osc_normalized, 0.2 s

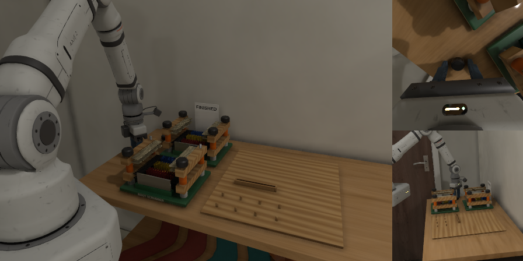R 487 317 21, 0 0 -100, -27 -96 0, 48. Camera -41 -498 491, 66 65 -38, 69 -72 -2

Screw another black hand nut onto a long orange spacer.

[-0.003, 0.003, -0.022, 0.000, 0.001, 0.006, 0.85]
